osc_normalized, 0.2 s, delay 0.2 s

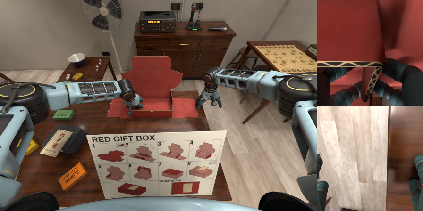R 569 -297 27, 0 -21 -98, 1 98 -21, 112, tips 19 -67 131, 19 63 133, -19 62 133, -19 -66 131. L 573 140 21, 33 0 -94, 1 100 0, 0, tips 18 0 127, 19 -12 127, -19 -5 121, -19 8 122. Base. Head 0 53. Camera 124 -2 605, 61 0 -80, 0 -100 0

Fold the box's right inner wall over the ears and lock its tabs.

[-0.001, -0.001, 0.037, 0.000, 0.000, 0.000, -1.00, 0.000, 0.000, 0.000, 0.000, 0.009, -0.007, 0.000, 0.007, -0.004, 0.000, 0.000, 0.000, 0.000, 0.000, 0.000, 0.000, 0.000, 0.000, 1.00, 0.000, 0.000, 0.000, 0.000, 0.000, 0.000, 0.000, 0.000, 0.000, 0.000, 0.000, 0.000, 0.000, 0.000, 0.000, 0.000, 0.000]
